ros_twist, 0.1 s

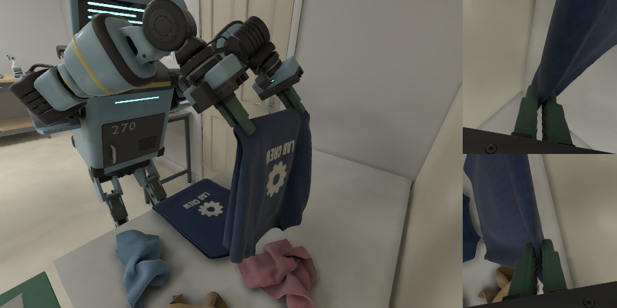R 722 -78 1221, 50 38 -78, 84 -1 53, 8. L 721 143 1223, 47 47 -74, -85 1 -53, 7. Base. Camera 958 -395 1353, -58 69 -43, 75 66 4

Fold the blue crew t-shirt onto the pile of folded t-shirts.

right_twist: {linear: {x: 0.000, y: 0.000, z: 0.000}, angular: {x: 0.00, y: 0.00, z: 0.00}}
right_gripper: {position: 0.004}
left_twist: {linear: {x: 0.000, y: 0.000, z: 0.000}, angular: {x: 0.00, y: 0.00, z: 0.00}}
left_gripper: {position: 0.007}
cmd_vel: {linear: {x: 0.003, y: 0.004}, angular: {z: 0.01}}
